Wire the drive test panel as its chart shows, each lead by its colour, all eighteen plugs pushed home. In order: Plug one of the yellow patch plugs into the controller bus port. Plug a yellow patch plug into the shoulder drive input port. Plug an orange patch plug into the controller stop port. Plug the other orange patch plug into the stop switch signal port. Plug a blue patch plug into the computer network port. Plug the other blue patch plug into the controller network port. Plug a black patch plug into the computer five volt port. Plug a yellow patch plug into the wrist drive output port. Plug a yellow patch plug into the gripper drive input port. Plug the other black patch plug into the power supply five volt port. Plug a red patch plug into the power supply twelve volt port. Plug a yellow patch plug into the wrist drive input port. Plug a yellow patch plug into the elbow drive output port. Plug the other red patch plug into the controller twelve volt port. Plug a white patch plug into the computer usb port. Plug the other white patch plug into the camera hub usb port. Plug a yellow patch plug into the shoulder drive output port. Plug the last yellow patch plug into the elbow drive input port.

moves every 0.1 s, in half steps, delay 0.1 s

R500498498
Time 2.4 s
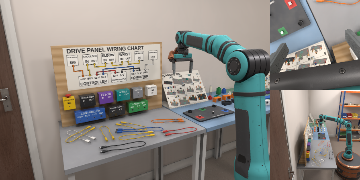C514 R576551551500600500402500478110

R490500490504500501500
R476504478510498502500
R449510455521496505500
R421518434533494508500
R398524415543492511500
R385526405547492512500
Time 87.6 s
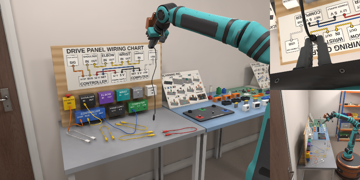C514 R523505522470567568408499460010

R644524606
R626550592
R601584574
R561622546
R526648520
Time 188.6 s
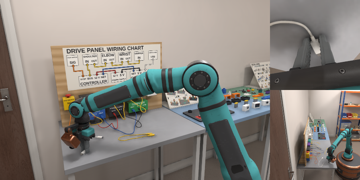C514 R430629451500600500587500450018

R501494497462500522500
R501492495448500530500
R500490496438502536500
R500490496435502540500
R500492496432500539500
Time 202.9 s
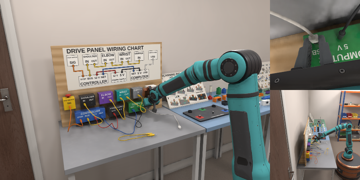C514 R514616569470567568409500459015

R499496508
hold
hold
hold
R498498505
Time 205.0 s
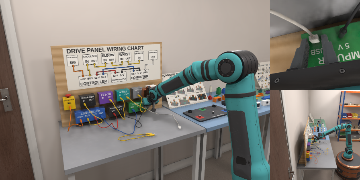C514 R513616572469567568409500459026

R502494495
R510480483
R521462468
R539434447
R554414432
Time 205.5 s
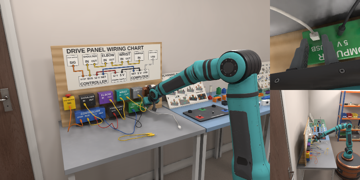C514 R514613569470567568409500459026

R564402421500504500500
R568400412498510499500
R563414397496522498500
R555428378493536497500
R543446364490552498500
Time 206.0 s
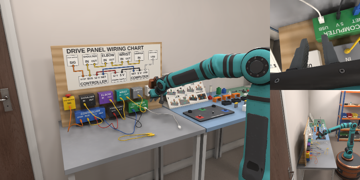C514 R526596552474568569406500465026

R532456359488564498500
R515462374488576499500
R496462396486582498500
R470462436486588499500
R449460474486590501500
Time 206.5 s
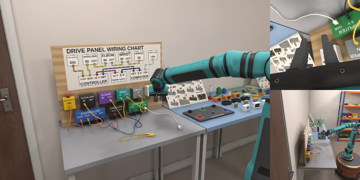C514 R530587527506574567401499510026

R428462516487590504500
R415464544487586506500
R418470553489572505500
R431476549490556503500
R456484532494536502500
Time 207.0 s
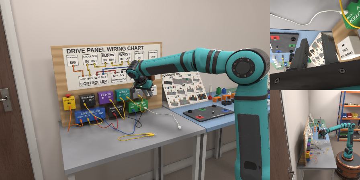C514 R516581532537580548422499562026

hold
hold
hold
hold
R507500499500484500500
R514502494500468500500
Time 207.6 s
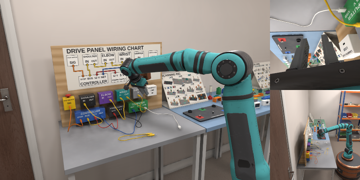C514 R512579535542581541430500571026

R526504489499444501500
R532506485499428501500
R535508483500418503500
R535510481499414503500
R535510479499412503500
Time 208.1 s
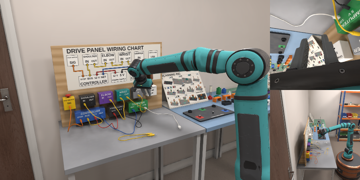C514 R516581533525581552409501542026

R534510476499412503500
R536510476498412502500
R536510475498412502500
R535510474498414500500
R533512473498416500500
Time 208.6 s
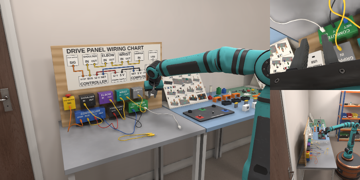C514 R523584529491583556401500483026

R533512474500418500500
R532514477499420502500
R532514479500420500500
R532516479498418499500
R533518478499414499500
